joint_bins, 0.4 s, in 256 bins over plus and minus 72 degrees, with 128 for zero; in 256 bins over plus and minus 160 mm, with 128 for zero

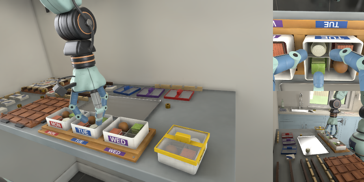R joints -8 9 140 -3 24 -65, 286 41 920, -1 0 -100, 25 97 -1, 41, tips 0 -29 146, 25 14 147, -24 14 146. Torso joints 279. Base. Camera 63 -368 1146, 66 67 -34, 68 -73 -11

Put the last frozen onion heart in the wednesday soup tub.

115 137 107 126 140 143 73 128 128 128 128 128 128 128 128 128 128 128 128 128
